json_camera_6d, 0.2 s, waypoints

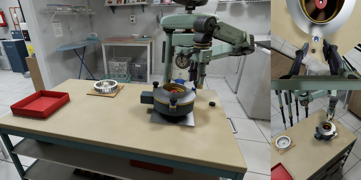R 296 -52 777, 3 90 43, -39 -38 84, 45. Base. Camera 456, -3 -91 -42
{"arm": {"position": [0.296, -0.052, 0.777], "rotation": [-0.922, 0.193, -0.336, -0.386, -0.383, 0.839], "gripper": 0.045}, "base": [0.000, 0.000, 0.000]}

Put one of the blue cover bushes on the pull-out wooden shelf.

{"arm": {"position": [0.287, -0.048, 0.775], "rotation": [-0.964, 0.137, -0.226, -0.262, -0.398, 0.879], "gripper": 0.045}, "base": [0.001, 0.001, 0.000]}
